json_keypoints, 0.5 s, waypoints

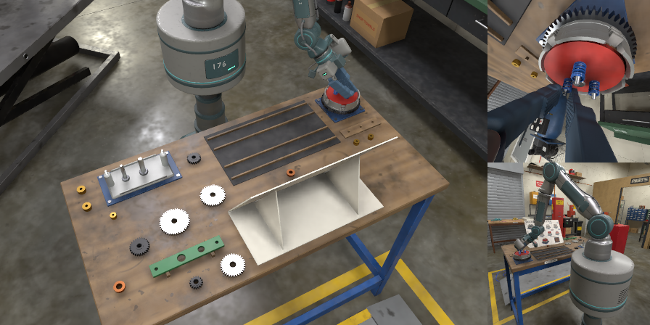R 582 275 84, 58 40 -70, -57 82 -1, 15. Base. Camera 1384 -624 1084, -55 32 -77, 52 86 -1
{"arm": {"points": [511.5, 226.1, 168.1, 591.6, 260.4, 83.8, 571.7, 288.8, 83.6]}, "base": [0.0, 0.0, 0.000]}

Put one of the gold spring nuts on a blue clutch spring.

{"arm": {"points": [511.5, 225.1, 168.6, 595.8, 253.3, 84.3, 567.4, 293.9, 84.0]}}
